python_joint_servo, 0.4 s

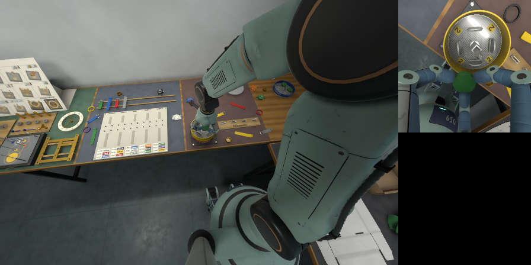R joints -21 14 125 -4 33 103, 348 140 942, 0 1 -100, 20 -98 -1, 32, tips 0 -24 132, 21 11 132, -20 12 132. Torso joints 280. Base. Head -6 63. Camera 35 203 1510, 45 -5 -89, -11 -99 0
arm.servo_j([-0.367, 0.250, 2.179, -0.075, 0.583, 1.796])
arm.gripper.move(0.032)
arm.move_thumb(0.000, -0.024, 0.132)
arm.move_index(0.021, 0.011, 0.132)
arm.move_middle(-0.020, 0.012, 0.132)
torso.move(0.280)
base.move(0.000, 0.000, 0.000)
head.move(-0.106, 1.097)

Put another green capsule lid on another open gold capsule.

arm.servo_j([-0.160, 0.262, 2.317, -0.046, 0.425, 1.737])
arm.gripper.move(0.028)
arm.move_thumb(0.000, -0.023, 0.131)
arm.move_index(0.019, 0.010, 0.131)
arm.move_middle(-0.018, 0.011, 0.131)
